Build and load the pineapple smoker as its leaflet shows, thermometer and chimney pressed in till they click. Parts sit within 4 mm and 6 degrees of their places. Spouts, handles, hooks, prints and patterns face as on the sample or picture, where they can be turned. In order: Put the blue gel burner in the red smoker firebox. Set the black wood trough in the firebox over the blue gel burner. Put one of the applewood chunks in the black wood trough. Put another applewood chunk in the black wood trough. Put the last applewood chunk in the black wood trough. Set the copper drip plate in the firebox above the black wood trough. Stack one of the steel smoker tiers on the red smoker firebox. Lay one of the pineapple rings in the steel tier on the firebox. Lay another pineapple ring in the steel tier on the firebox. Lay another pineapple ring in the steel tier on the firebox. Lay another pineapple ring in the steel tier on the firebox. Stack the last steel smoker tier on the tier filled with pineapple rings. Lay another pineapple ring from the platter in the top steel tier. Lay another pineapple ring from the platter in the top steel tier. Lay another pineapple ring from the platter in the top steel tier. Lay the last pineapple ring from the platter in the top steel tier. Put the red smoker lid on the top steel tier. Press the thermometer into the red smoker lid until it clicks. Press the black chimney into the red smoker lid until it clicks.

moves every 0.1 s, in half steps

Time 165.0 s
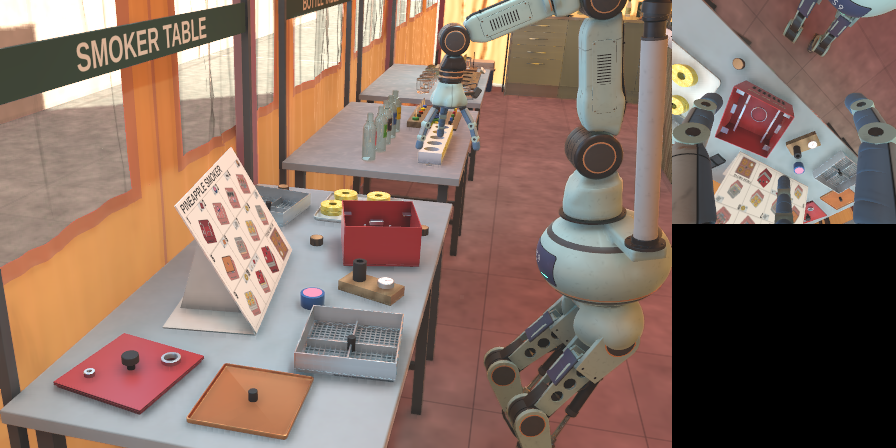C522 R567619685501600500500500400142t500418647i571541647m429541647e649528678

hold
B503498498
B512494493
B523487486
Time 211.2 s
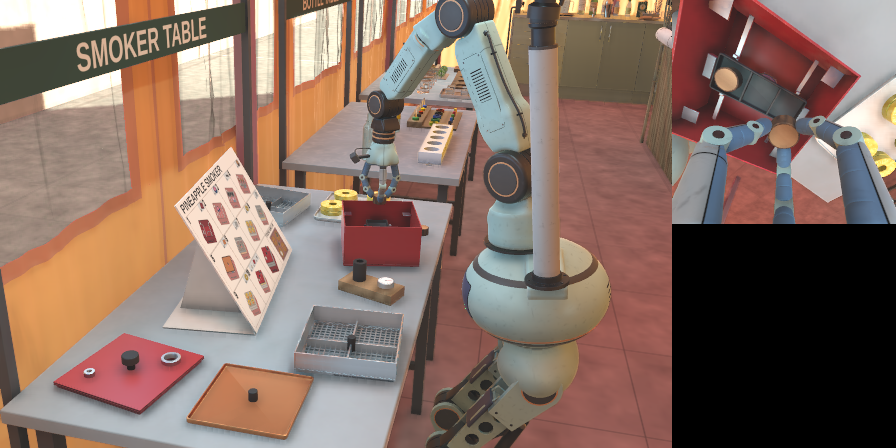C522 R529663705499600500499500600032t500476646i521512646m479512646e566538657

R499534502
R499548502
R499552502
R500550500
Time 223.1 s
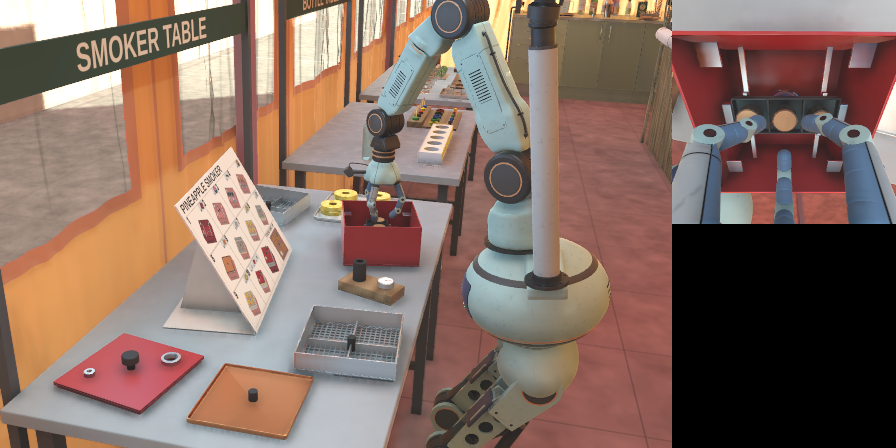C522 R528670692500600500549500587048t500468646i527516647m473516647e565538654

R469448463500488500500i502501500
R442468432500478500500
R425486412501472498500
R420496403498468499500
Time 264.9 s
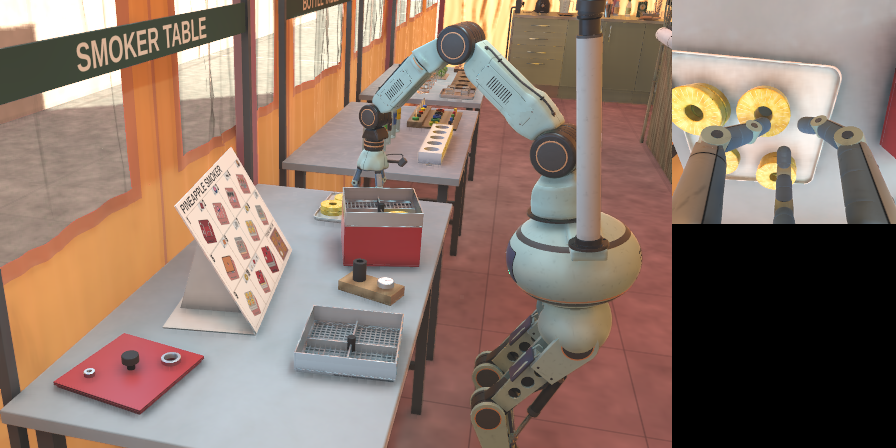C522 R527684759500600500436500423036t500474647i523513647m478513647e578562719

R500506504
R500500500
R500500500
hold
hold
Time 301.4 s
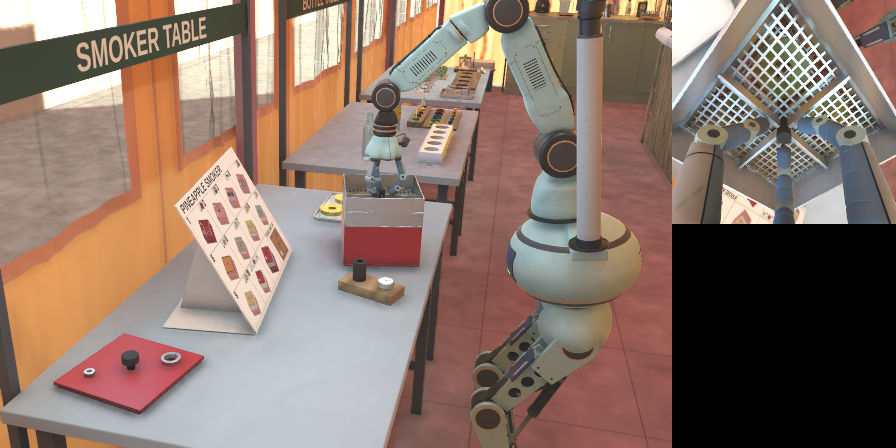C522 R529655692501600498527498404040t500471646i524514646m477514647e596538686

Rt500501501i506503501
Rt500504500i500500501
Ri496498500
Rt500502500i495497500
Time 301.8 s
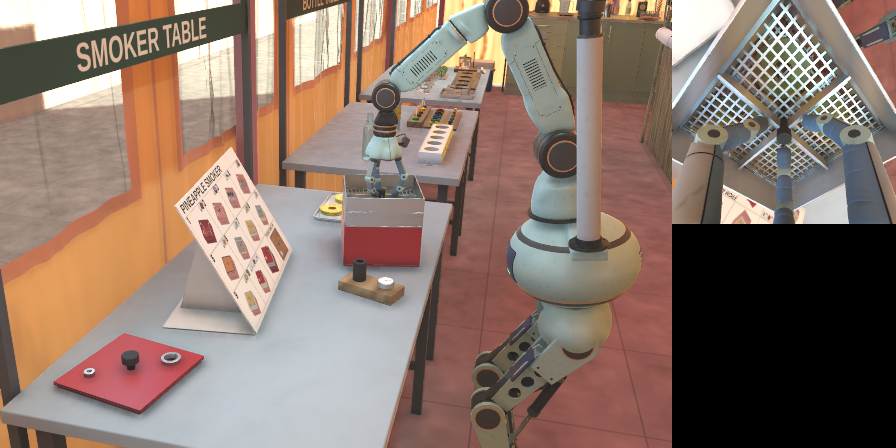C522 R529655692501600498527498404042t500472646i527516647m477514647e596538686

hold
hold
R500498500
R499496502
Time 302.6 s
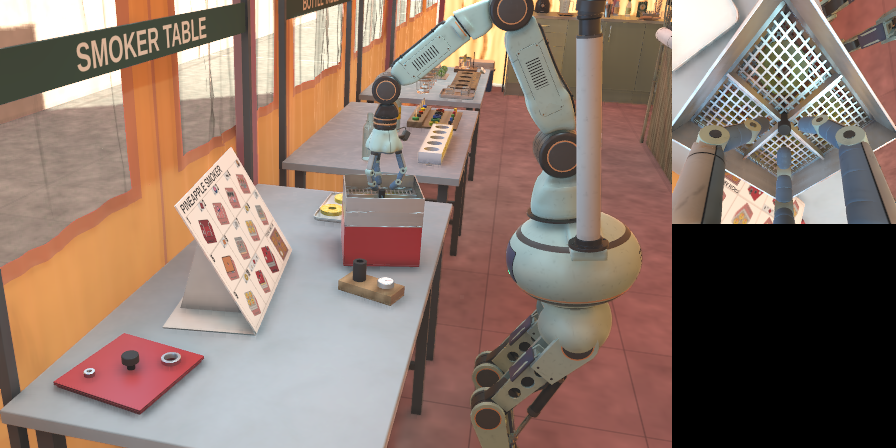C522 R529649693501600498527498404039t500473647i524514647m477514647e599537685

R502452550500510500500
R504468589501520498500
R503486613501526498500
R503498622501530498500
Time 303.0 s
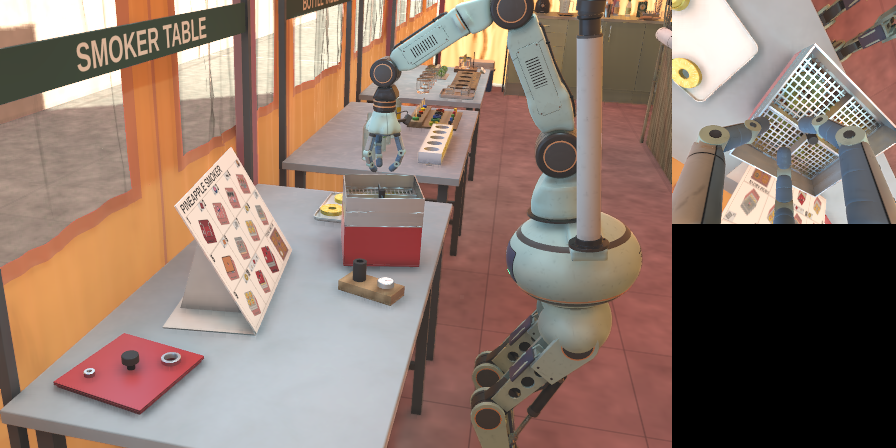C522 R530643712501600498512498401039t500473647i524514647m477514647e601536689

R505504627501536498500
R504510624502538501500
R505536614504538502500
R504562606503540499500
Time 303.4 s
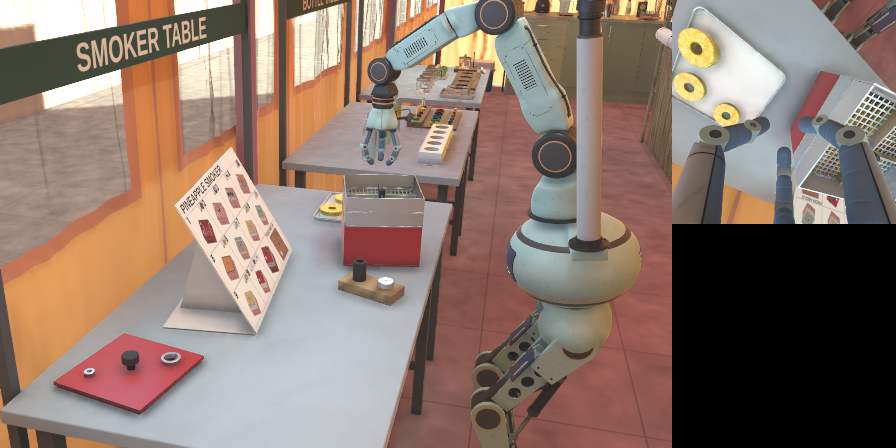C522 R531648738501600498484498401039t500473647i524514647m477514647e596540699

R502576601503540499500
R502580597503540499500
R504582597504540502500
R504580597504536502500
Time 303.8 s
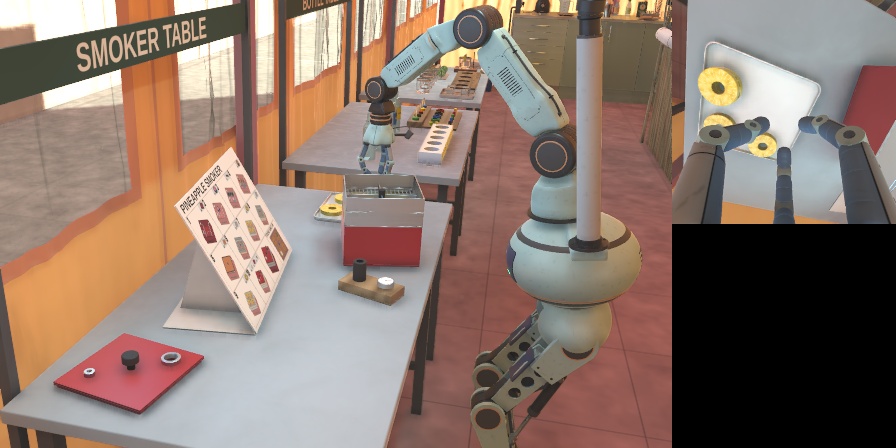C522 R532665759501600498456499410039t500473647i524514647m477514647e587551713

R504578593502534501500
R502574588502530501500
R503566577503524499500
R502554565503518499500
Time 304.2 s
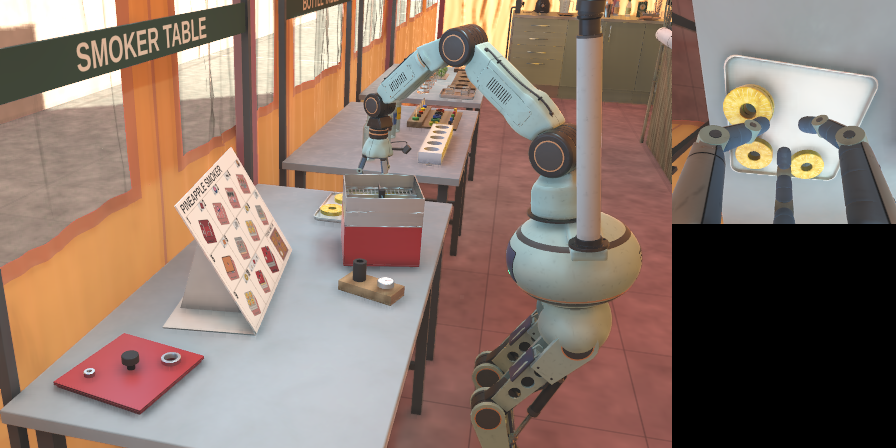C522 R532680777501600499439500421039t500473647i524514647m477514647e581564726

R500542549502510501500
R500530536502506501500
R500516518
R500506504
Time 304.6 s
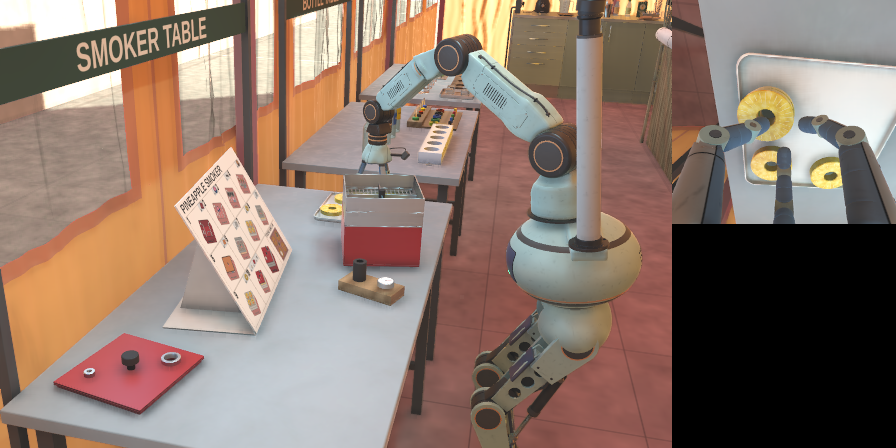C522 R532685784501600499435500424039t500473647i524514647m477514647e580571732

hold
hold
hold
R497516501501500503500
R495530502
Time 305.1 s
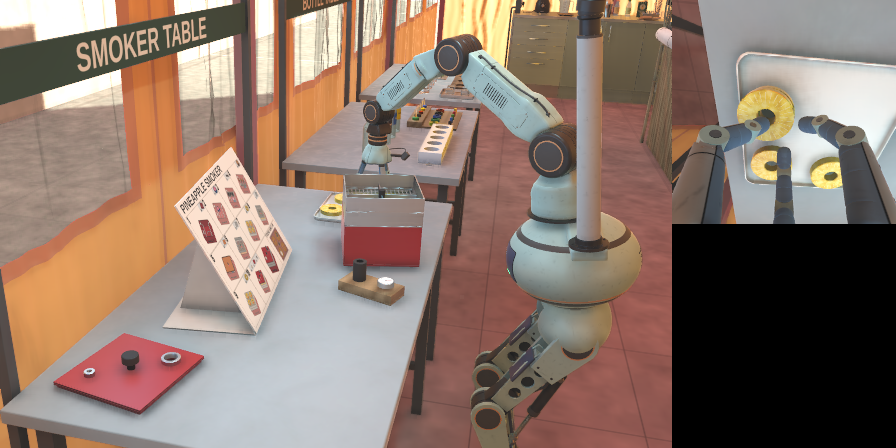C522 R532686784500600500435500424039t500473647i524514647m477514647e579572732

R496532500
R498526499
R500518500
R499508502502500501500
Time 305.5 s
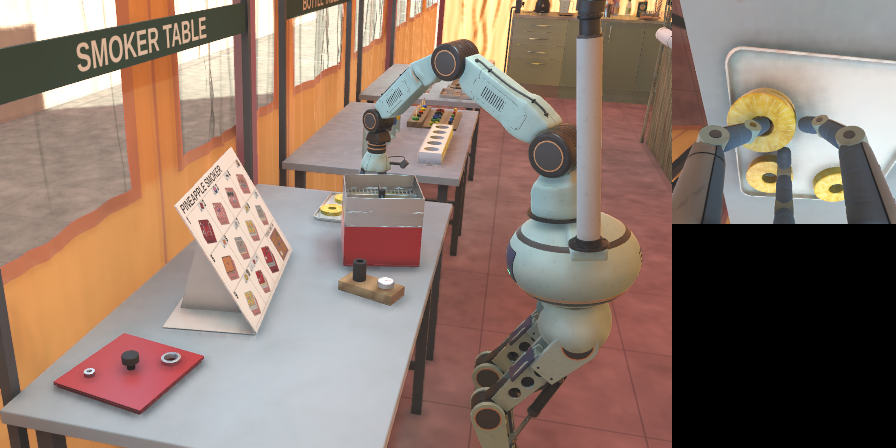C522 R532692784500600500435500424039t500473647i524514647m477514647e578575734

R500502500
hold
hold
hold
Rt500505500i495497500m504497500
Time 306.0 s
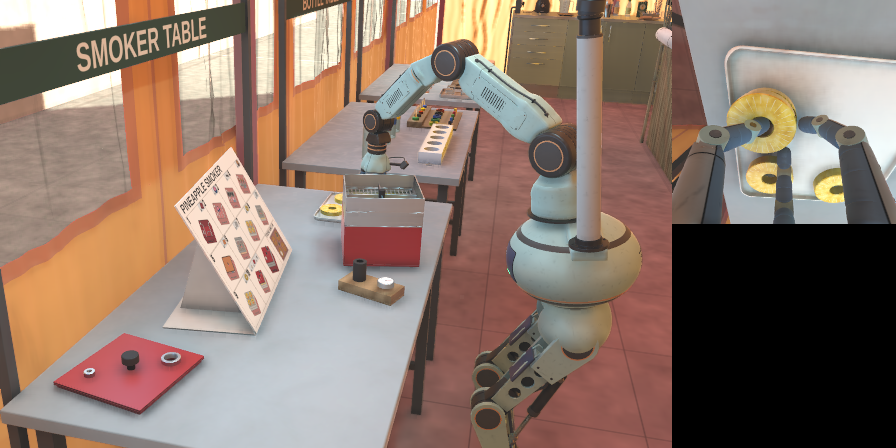C522 R532692784499600501435500424038t500473647i523514647m477514647e578575733

hold
Rt500505500i495497500m504497500
Rt500505500i495497500m505497500
Rt500505500i499500500m501500500
Rt500502499i496498498m504498498
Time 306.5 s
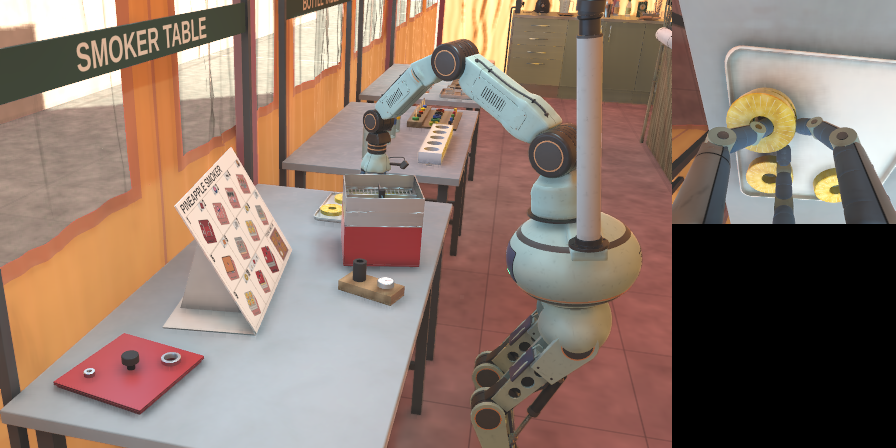C522 R532692784499600501435500424028t500479647i519511648m480511647e578575733

Rt500505497i491495496m508495496
Rt500506497i490494495m510494495
R500498500i491494496m509495496
R500492500i492495496
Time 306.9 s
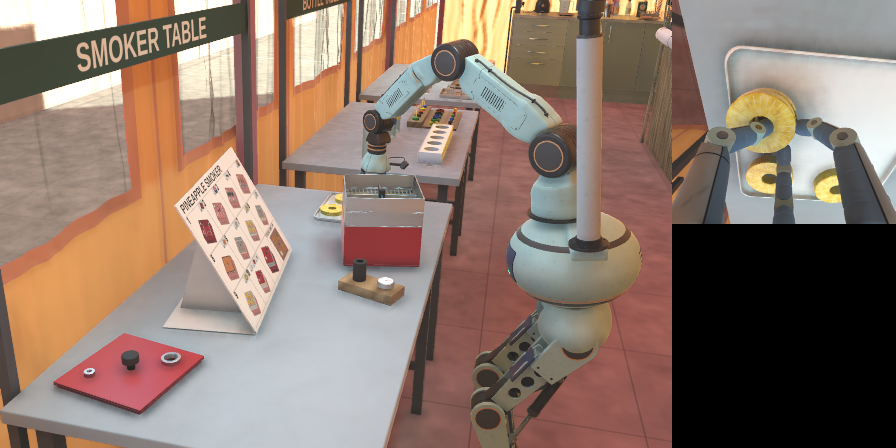C522 R532692784499600501435500424026t500479647i518511647m481511646e578575733

R500488500m508496497
R500486500
R500478491
R501464476497500501500
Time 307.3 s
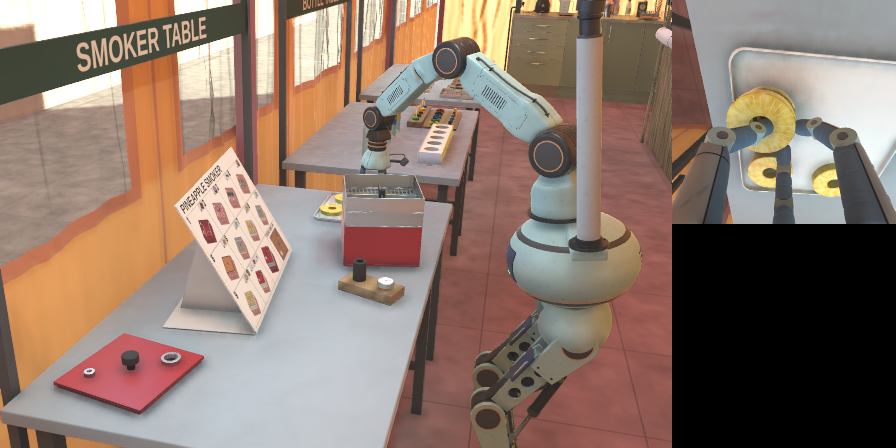C522 R532689783499600501435500424026t500479647i518511646m481511646e579573732

R504446455496502503500
R505432436496502503500
R505420420496502505500
R505416413493502505500
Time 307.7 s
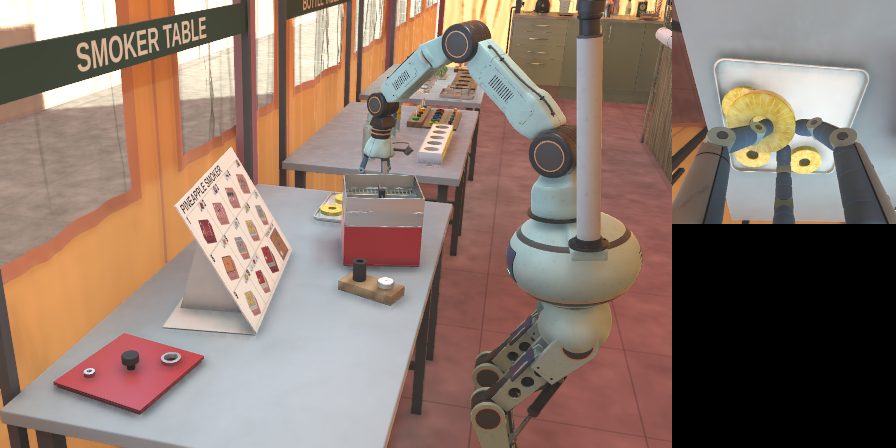C522 R532675770497600498434496425026t500479647i518511646m481511646e584559723

R506412410490502506500
R506412410490504506500
R506412410490504506500
R505414411490502506500i493494497
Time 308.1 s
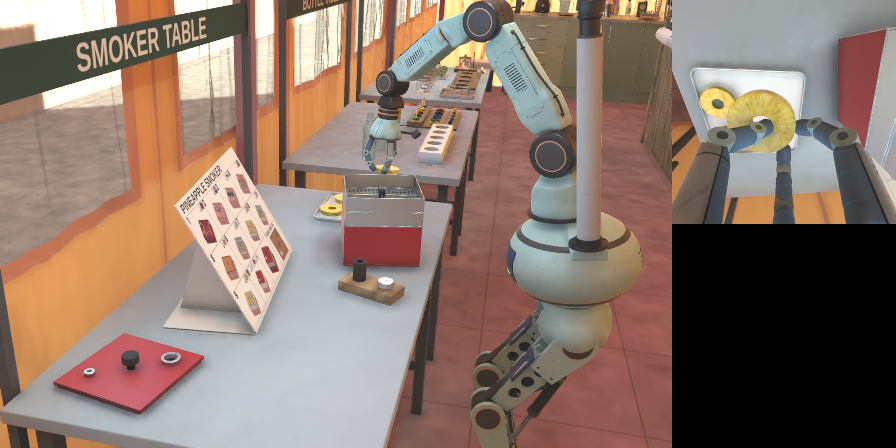C522 R534656750491599493433489427026t500479647i518511646m481511646e594544708

R506422405490502506500
R506436396490504506500
R507458390491504505500
R505482385491502505500
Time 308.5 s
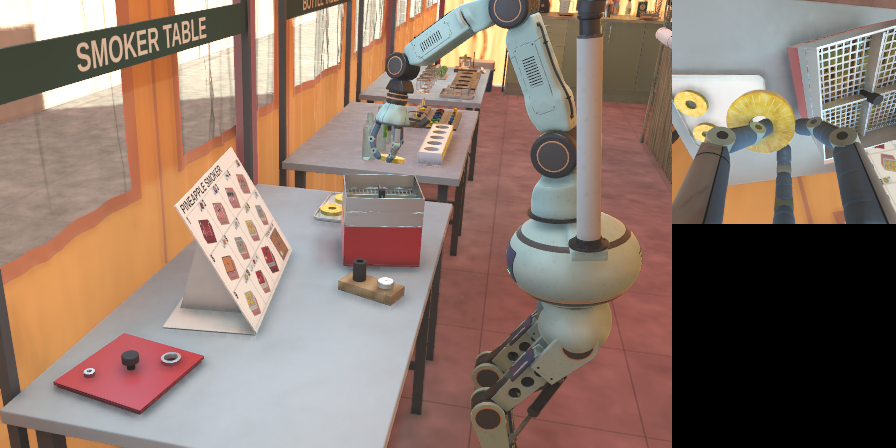C522 R535642728486598487432481429026t500479647i519510647m482511646e605535695

R506498387491502505500
R506506401492502503500t500507497i492495496m506495497
R505508418495500502500
R503510435495500502500
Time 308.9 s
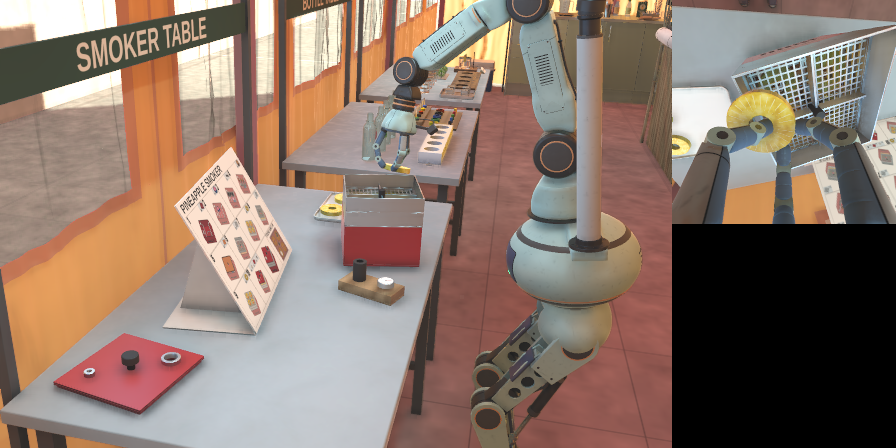C522 R536643707483597484432477431026t500479647i518510646m481510646e612532688

R502510454
R502506479
R500502491
hold
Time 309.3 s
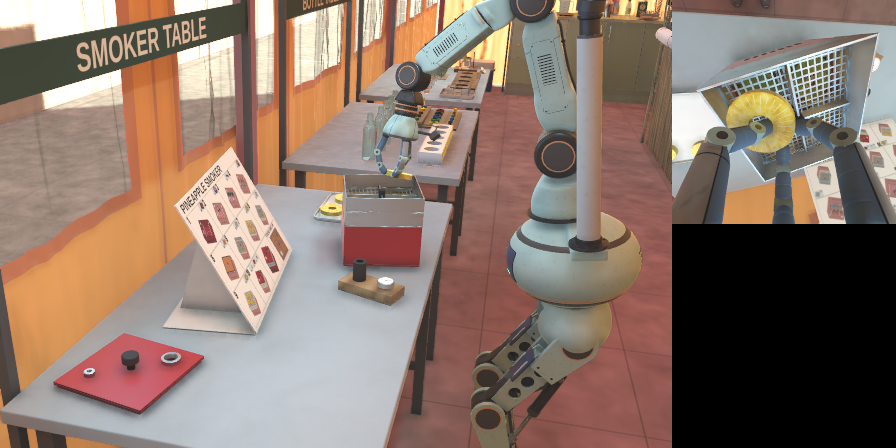C522 R536644700483597482432475431026t500478647i518510646m481510646e613532687

R500500500
hold
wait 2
R502514496504500500500
R503530495506500501500
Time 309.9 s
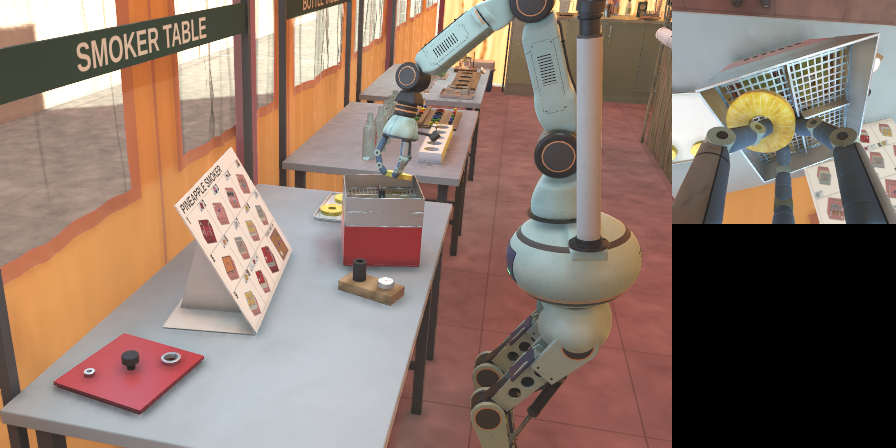C522 R537646700483597483432476431026t500478647i518510646m481510646e612532687

R500536496504500500500i494494497m507497497
R499536497504500500500
R500532500
R502524501
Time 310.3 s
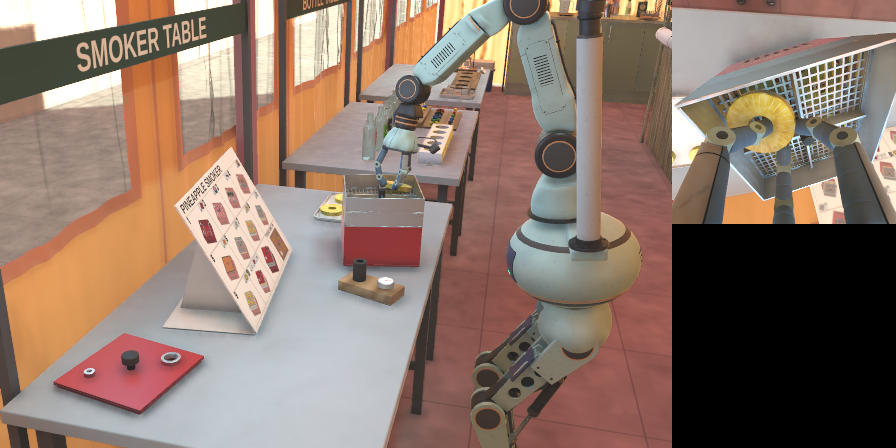C522 R537653699483598486432478430026t500478647i519510646m482510646e608533688

R500514500
hold
R500502500
hold
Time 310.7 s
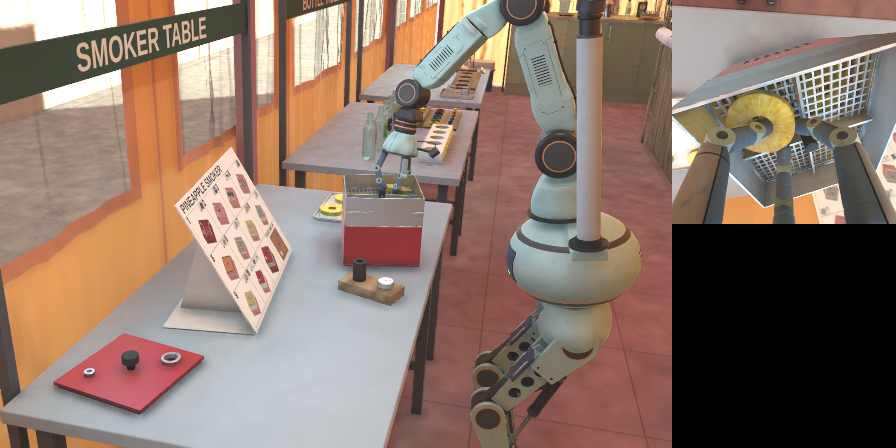C522 R537655699483598486432478430026t500479647i519510647m482511646e607533688

Ri492495497m506495498
hold
Rt500505497i494496497m504496498
Rt500502499i498498499m502499499
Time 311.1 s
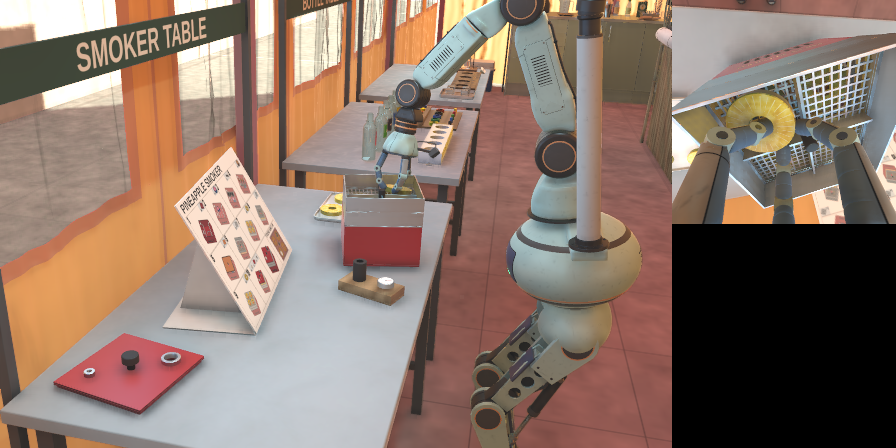C522 R537655700483598486432478430027t500478646i518510647m481510647e607534688

R500502500t500499500i501500500m500501500
R500500500t500497500i503501500m498502500
R500496500t500497500i504501500m497502500
R500490500i503501500
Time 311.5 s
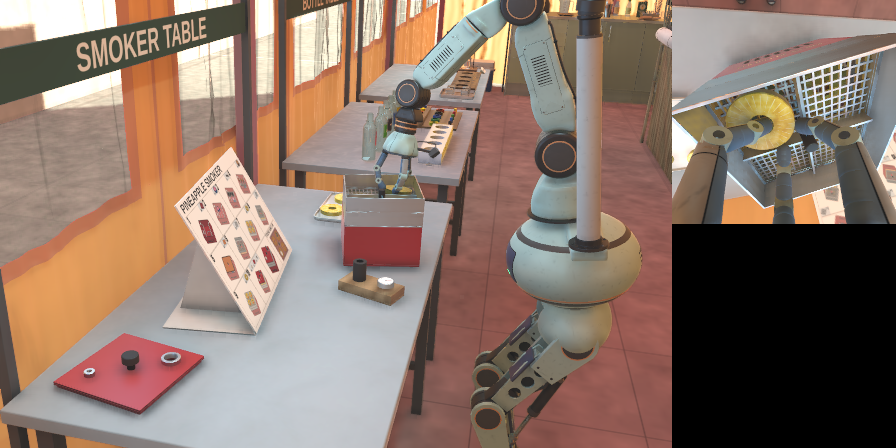C522 R537655700483598486432478430032t500475646i521511647m479512647e607533688

R500482500
R500462500t500499500i501501500
R500446509500502500500i500501500
R499448544500510496500
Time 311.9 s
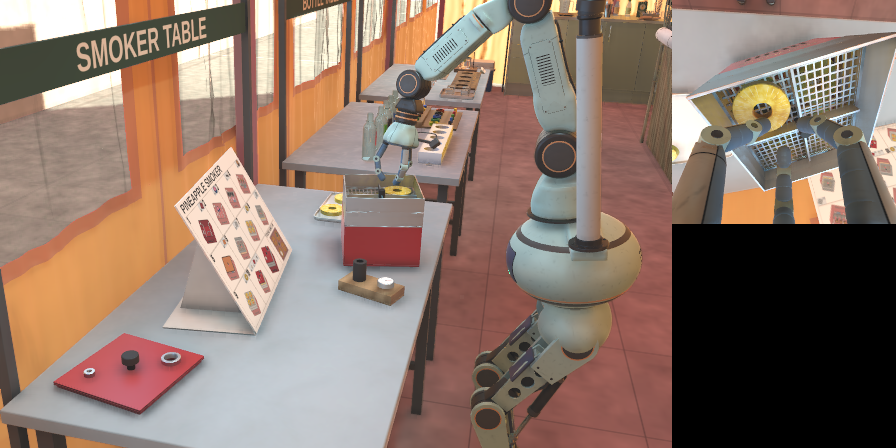C522 R537648700483598486431478431036t500474647i523512647m478513647e612532687

R494462581499522493500
R490482611498530490500
R490498622498534490500
R491520623501540489500
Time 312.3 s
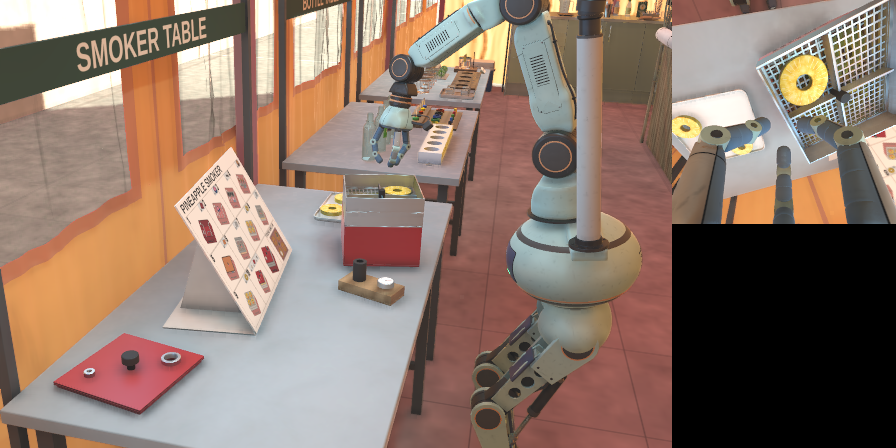C522 R535642722486598488418482446036t500474646i522513647m478513647e607534692

R493540615501542489500
R491558609501546489500
R491572605503546490500
R492578603505546489500
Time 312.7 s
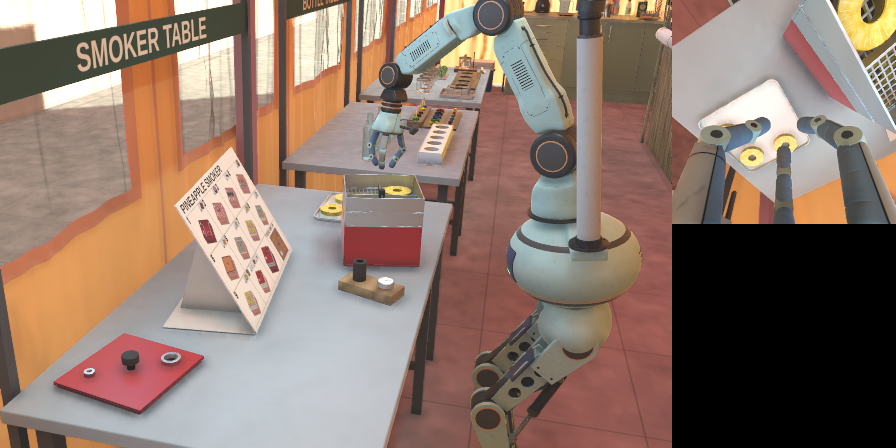C522 R534652743491599491405488472036t500474646i522513647m478513647e595543706

R492578603505548489500
R493578601504546491500
R492576598505544494500
R492576598505540494500
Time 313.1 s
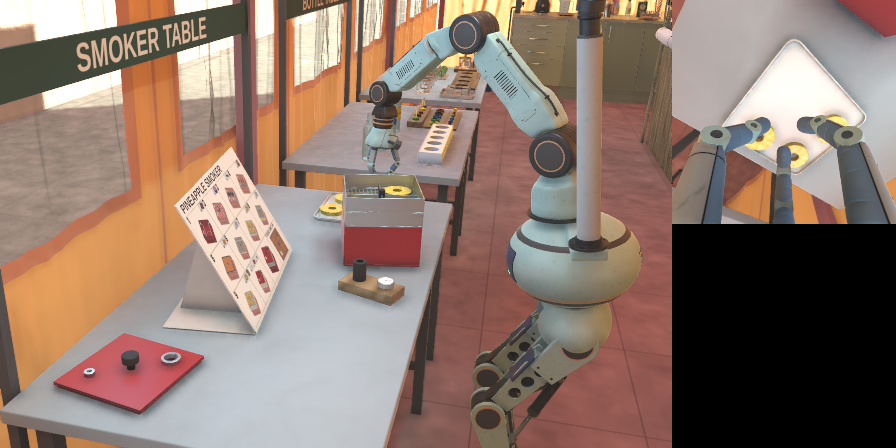C522 R532670768497600496401497510036t500474646i522513647m478513647e585557721

R493572592505536494500
R494566581504530495500
R494554568505522498500
R494542553504514500500
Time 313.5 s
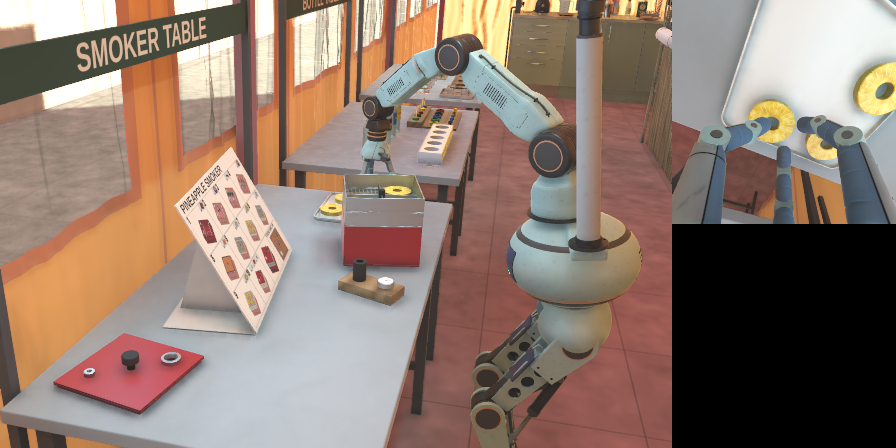C522 R531684786500600499405501532036t500474646i522513647m478513647e580573733

R497530538503508499500
R498516521
R497506505
hold
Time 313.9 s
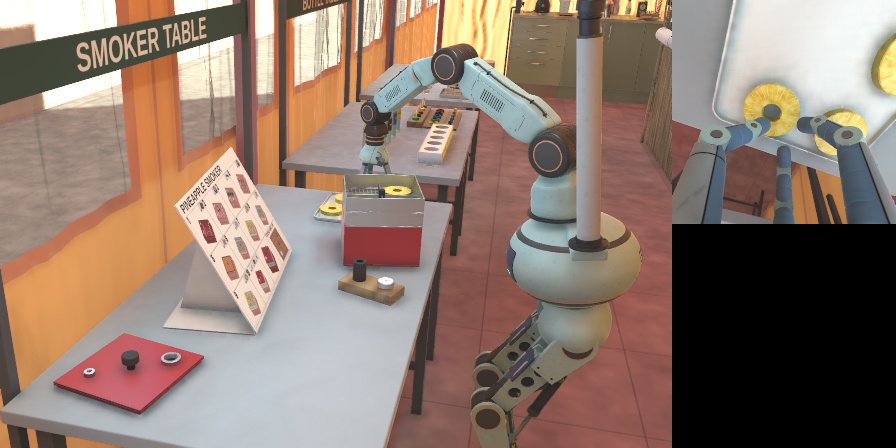C522 R531688792501600499406501535036t500474646i522513647m478513647e579578737

hold
R500500500
hold
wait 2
R493516496
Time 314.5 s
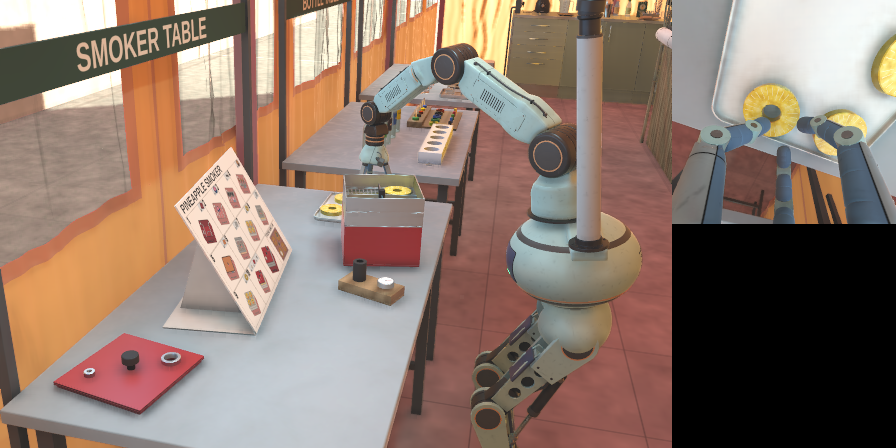C522 R531688791501600500406501535036t500474646i522513647m478513647e579578737

R487530494501500503500
R491534496
R498528499
R500520500
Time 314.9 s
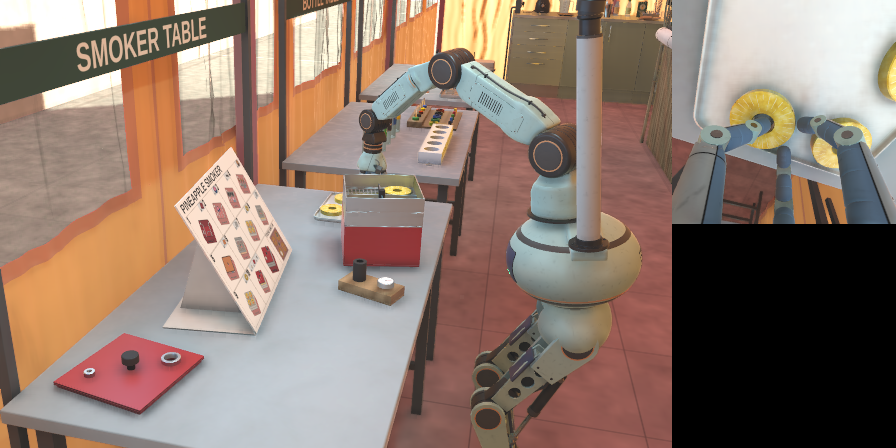C522 R529694791500600500406500535036t500474646i522513647m478513647e577582737

R500510500
hold
hold
hold
Rt500505500i495497500m505498500
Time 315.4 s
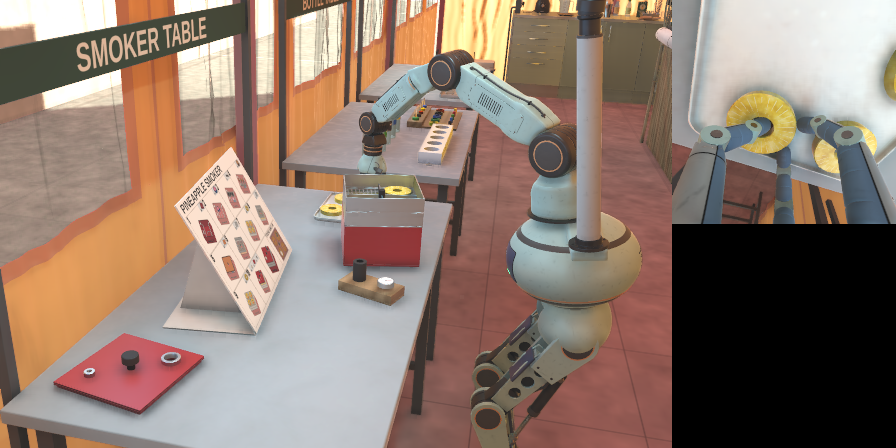C522 R529696791499600500406499535035t500474646i522513647m478513647e577582738

hold
Rt500505500i495497500m505497500
Rt500501500i498499499m501499499
Rt500503498i494497497m505497497
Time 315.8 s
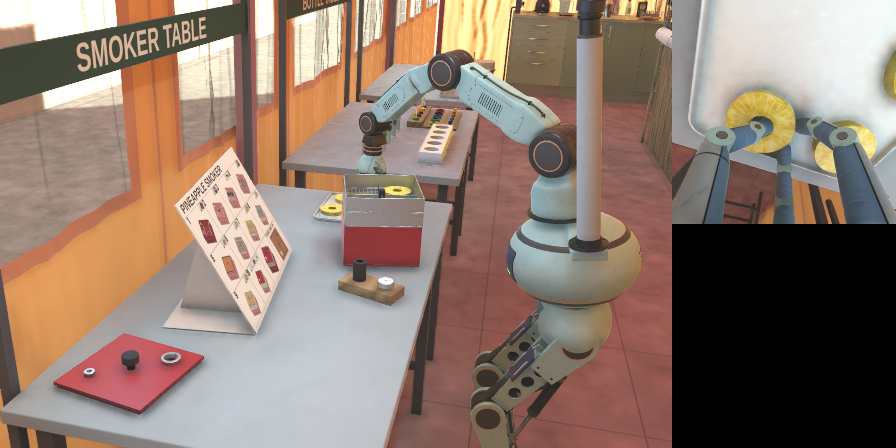C522 R529696791499600500406499535028t500478647i519511647m481511647e577582738

Rt500507497i490495495m509494495
R500498500i491495496m509495496
R500492500
R500480500
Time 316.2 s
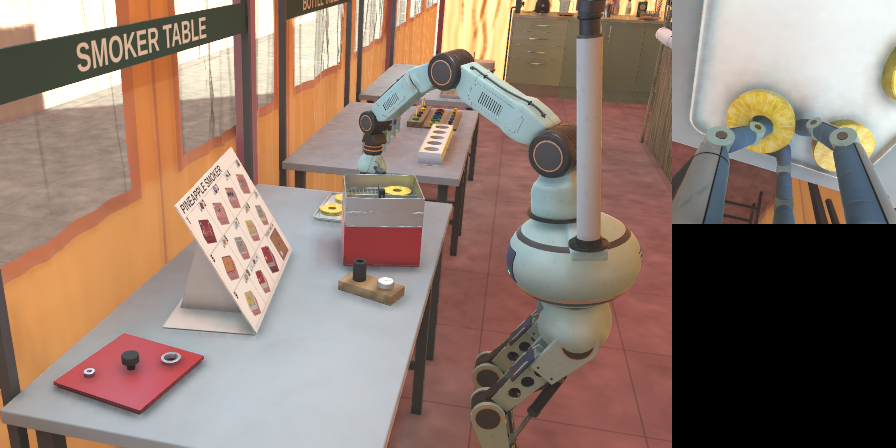C522 R529695791499600500406499535026t500478646i518510646m482510646e577582738

R500466500
R502456492
R502456477
R502450454502504501500
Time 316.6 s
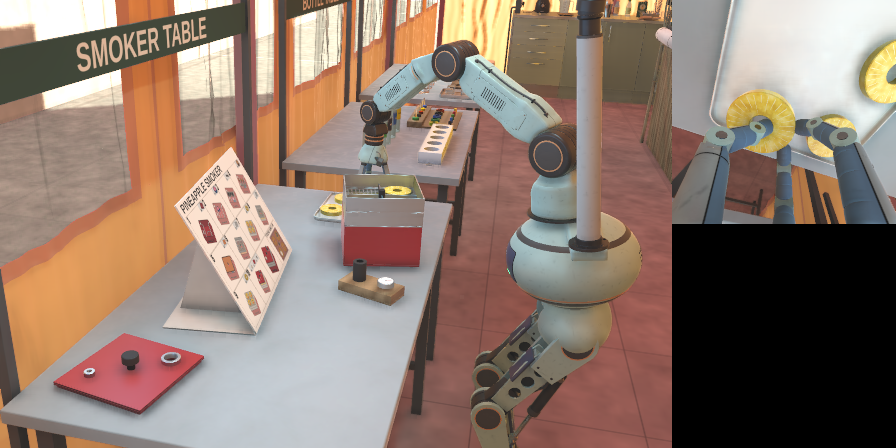C522 R530686787499600500407499535026t500478646i518510646m482511646e578575735

R506440434503508504500
R506430419503510504500
R507426412503510504500
R505424407503510504500
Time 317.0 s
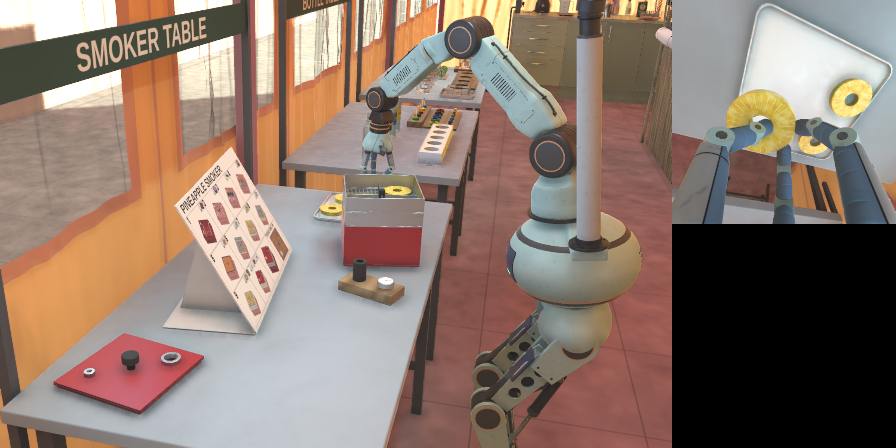C522 R531670770496600504409495542026t500478646i518510646m482510646e584558721

R508422406505512504500i493494496
R508422406504514506500
R508422406504514506500
R507424408502514505500
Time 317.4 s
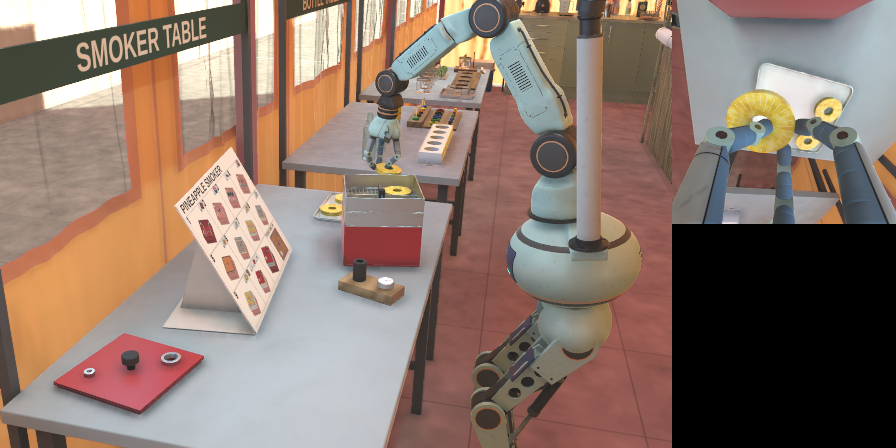C522 R532654749492599509414489551026t500478646i518510646m482510646e594543705

R506424410502514505500
R507438403504514506500
R508462393504514506500i493495497m507496497
R508482384501514507500
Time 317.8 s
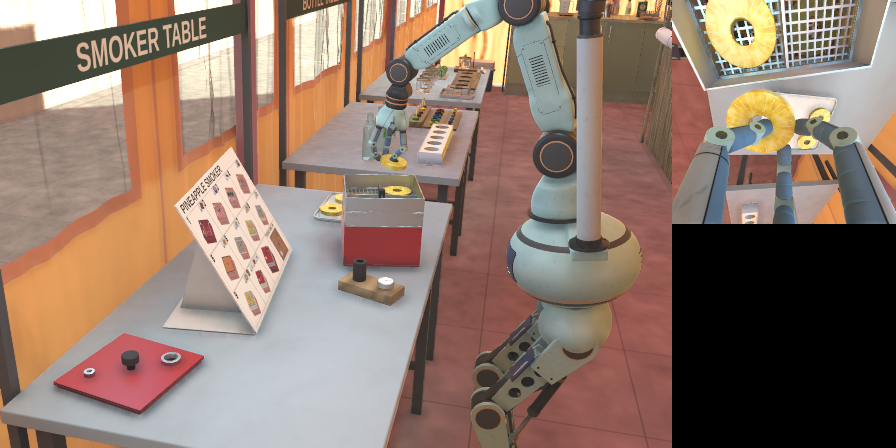C522 R534642727488598513421482559026t500478646i518510646m482510646e607534691

R509494382501512507500
R509500382502512505500
R507500385502512505500
R507502394499510506500
